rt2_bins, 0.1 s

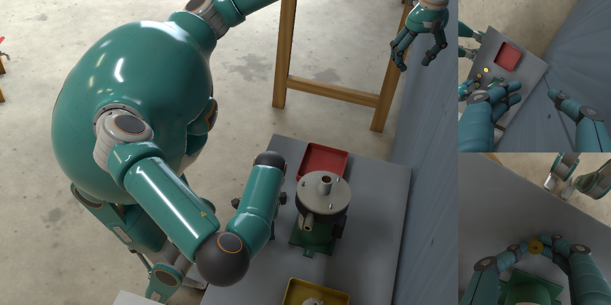R 360 -115 16, 1 0 -100, -50 87 -1, 16, tips 0 -18 144, 12 15 146, -12 16 146. L 600 201 375, 0 0 -100, 87 50 0, 41, tips 0 30 145, 12 -29 146, -12 -29 146. Base. Camera 521 -857 1098, -22 65 -73, 94 34 1

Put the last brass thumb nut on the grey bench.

0 128 128 129 128 128 128 212 128 126 128 128 129 128 128 129 128 128 128 128 128 128 128 171 128 128 128 128 128 128 128 128 128 128 128 128
